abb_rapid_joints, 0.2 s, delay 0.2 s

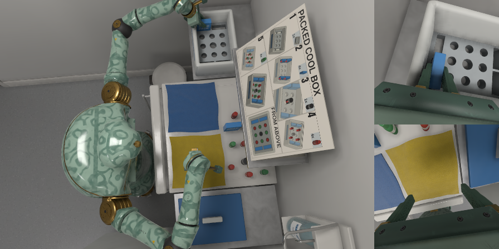R joints 142 28 -93 106 -97 115 -140, 458 -88 163, 0 0 -100, 0 -100 0, 110. L joints 130 90 -94 84 -117 89 -31, 543 624 100, 55 5 -84, 4 -100 -3, 24. Torso joints 153. Base. Camera 423 -138 1277, 1 21 -98, 100 -5 0
T_ROB_R: MoveAbsJ [141.6,28.2,-93.2,106.1,-96.5,115.3,-140.1], vmax, fine, tool0;
T_ROB_R: g_MoveTo 110.0;
T_ROB_L: MoveAbsJ [130.4,90.2,-94.2,84.1,-117.2,88.6,-30.6], vmax, fine, tool0;
T_ROB_L: g_MoveTo 23.7;
Set_torso [153.4];
Set_base [0.0,0.0,0.0];

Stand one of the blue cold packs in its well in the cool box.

T_ROB_L: MoveAbsJ [130.3,90.2,-94.2,84.5,-117.7,88.5,-30.3], vmax, fine, tool0;
T_ROB_L: g_MoveTo 38.7;
Set_base [0.1,0.1,0.0];
